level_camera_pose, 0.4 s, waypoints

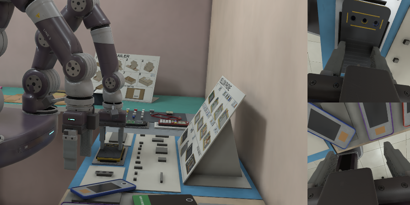R -168 333 964, 0 100 0, -18 0 -98, 94. L -125 421 1366, 0 100 0, 100 0 -2, 51. Base. Camera 455, 1 19 98, 100 -5 0
R458583491500600500482500402094 L469605591500600500600500498051 B500500500

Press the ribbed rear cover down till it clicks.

L469606591500600500600500498050
